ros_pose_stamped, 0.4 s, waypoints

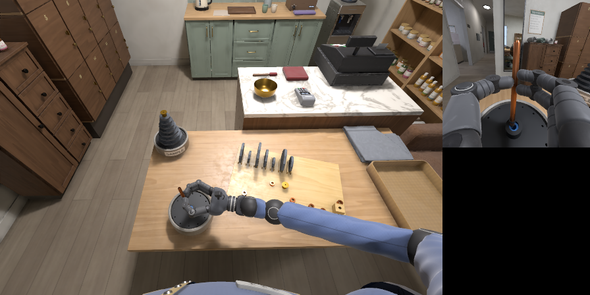R 501 145 984, 17 99 0, 99 -17 0, 4, tips 0 -16 160, 15 10 161, -15 10 161. Base. Head 0 50. Camera 132 -6 1728, 64 0 -77, 0 -100 0
pose: {position: {x: 0.5012, y: 0.1455, z: 0.9838}, orientation: {x: -0.539, y: -0.456, z: -0.542, w: 0.456}}
gripper: {position: 0.0036}
thumb: {thumb_x: 0.0000, thumb_y: -0.0158, thumb_z: 0.1598}
index: {index_x: 0.0152, index_y: 0.0102, index_z: 0.1614}
middle: {middle_x: -0.0152, middle_y: 0.0102, middle_z: 0.1607}
base: {forward: 0.0000, left: 0.0000, turn_left: 0.000}
head: {pan: 0.001, tilt: 0.872}

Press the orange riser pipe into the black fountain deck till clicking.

pose: {position: {x: 0.5036, y: 0.1459, z: 0.9828}, orientation: {x: -0.540, y: -0.457, z: -0.541, w: 0.455}}
gripper: {position: 0.0002}
thumb: {thumb_x: 0.0000, thumb_y: 0.0032, thumb_z: 0.1458}
index: {index_x: 0.0152, index_y: -0.0063, index_z: 0.1509}
middle: {middle_x: -0.0152, middle_y: -0.0043, middle_z: 0.1513}
base: {forward: 0.0001, left: -0.0001, turn_left: 0.000}
